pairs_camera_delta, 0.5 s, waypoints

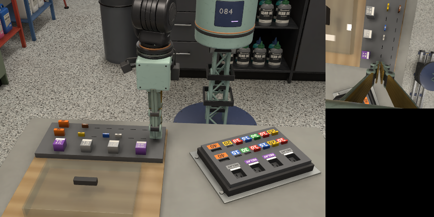R -19 62 1006, 0 84 55, 7 -55 83, 4. Base. Camera 659, 0 -84 -55

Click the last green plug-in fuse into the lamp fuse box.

position x=+64 y=-30 z=-43 rotation rx=+0.0 ry=-4.4 rz=-3.0 grip=-4 | base forward=+0 left=+0 turn_left=+0.0
